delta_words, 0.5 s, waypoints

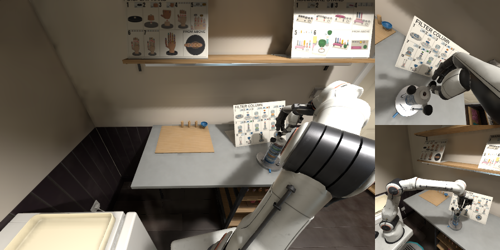R 535 426 560, 2 100 0, 10 0 100, 15, tips 22 48 176, 34 85 178, 8 85 178, -14 57 94, -30 56 84. Base. Camera 1553, 0 57 82, 100 0 0

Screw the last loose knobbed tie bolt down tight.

R right 3 away 1 ccw 41 tipleft 1 open 1t500500500m500500500r500500500l500500500
